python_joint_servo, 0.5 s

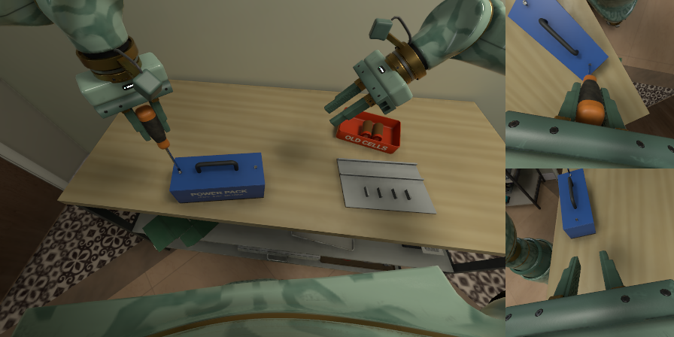R joints 93 67 -83 108 -81 79 -77, 455 -211 228, 0 66 -76, 100 0 0, 30. L joints 123 40 -106 114 -103 100 -110, 427 159 244, 0 0 -100, -50 86 0, 29. Torso joints 319. Base. Camera 143 -6 521, 54 -5 -84, -9 -100 0
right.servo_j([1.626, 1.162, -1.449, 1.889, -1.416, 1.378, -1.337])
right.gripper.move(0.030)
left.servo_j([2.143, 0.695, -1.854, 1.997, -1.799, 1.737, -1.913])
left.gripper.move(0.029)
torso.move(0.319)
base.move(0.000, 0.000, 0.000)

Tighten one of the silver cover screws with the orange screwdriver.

right.servo_j([1.625, 1.162, -1.449, 1.889, -1.416, 1.377, -1.337])
left.servo_j([2.087, 0.712, -1.780, 2.009, -1.857, 1.803, -0.896])
left.gripper.move(0.000)
